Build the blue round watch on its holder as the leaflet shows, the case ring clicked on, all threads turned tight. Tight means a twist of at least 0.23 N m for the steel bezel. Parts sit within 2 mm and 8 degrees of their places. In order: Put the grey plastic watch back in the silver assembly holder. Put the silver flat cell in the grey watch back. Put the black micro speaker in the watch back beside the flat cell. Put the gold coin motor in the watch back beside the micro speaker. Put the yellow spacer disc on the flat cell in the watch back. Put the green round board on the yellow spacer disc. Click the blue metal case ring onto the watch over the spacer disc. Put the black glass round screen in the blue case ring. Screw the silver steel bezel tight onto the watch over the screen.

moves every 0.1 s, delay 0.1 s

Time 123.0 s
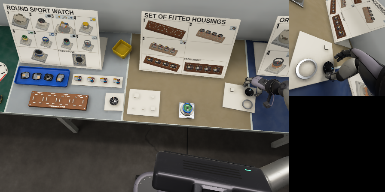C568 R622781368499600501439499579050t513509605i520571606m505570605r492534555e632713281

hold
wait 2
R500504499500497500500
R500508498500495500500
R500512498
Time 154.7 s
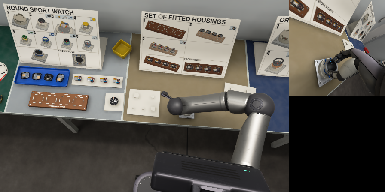C568 R547779347499600501595501532033t510517604i520561605m504564604r492536547e586698320

R499502497499579500500e479519510
R499502497499579500500
R498502497499579500500
R498502498499579500500
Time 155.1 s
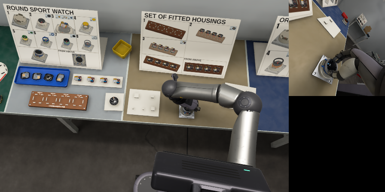C568 R547779347500600501588501453033t511517604i520561605m505564604r492536547e582703322

R498502498499580500500
R498502499499580500500
R498502499499580500500
R498502499499579500500
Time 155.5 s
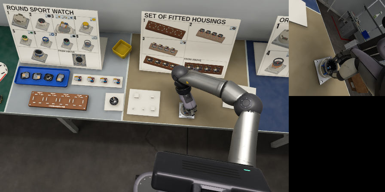C568 R547779347500600501525501403033t511517604i520561605m505564604r492536547e587708322

R498502499499578500500
R498502499499566501500
R498502500499551501500e535505484
R497502500499533501500
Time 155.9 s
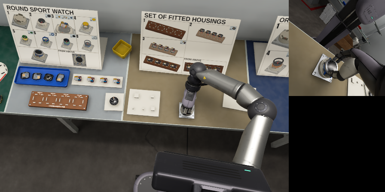C568 R547779347500600500455500411032t509518604i521561605m505564605r492536547e598708317

R497502500
hold
hold
hold
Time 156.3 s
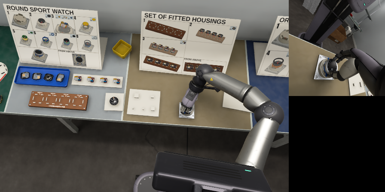C568 R547779347500600500442500418032t509518604i521561605m505564605r492536547e601709315

hold
R497502500500512500500
R497502500500523500500
R497503500500533500500
R498503500500537500500
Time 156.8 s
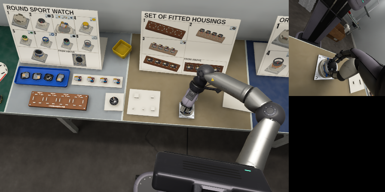C568 R546779347500600500433500426032t509518604i521561605m505564605r492536547e605709313

R497503500500539500500
R497503500500539500500
R497504501500540500500
R497504501500538500500
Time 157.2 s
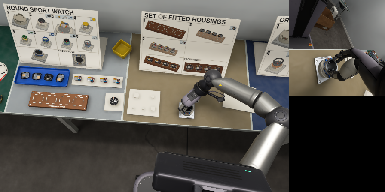C568 R546779347500600500410500457032t506518603i521560605m505564605r492536547e612707308

R498504501500529501500
R498504501
Rt511525493r500501499
hold
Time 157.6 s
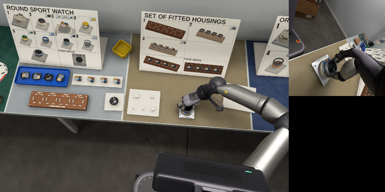C568 R546779346499600500402499483031t503518603i522560604m505564604r492536547e615706305

hold
hold
R498504502500494499500
R498504501500486499500
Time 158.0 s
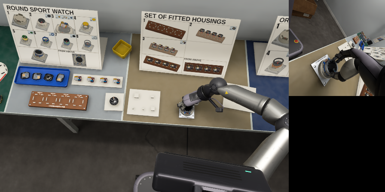C568 R546779346499600500401499483031t502518603i522559604m505563604r492537546e615706305

R498504501500478499500
R499504501500476499500
R499504500500481500500
hold
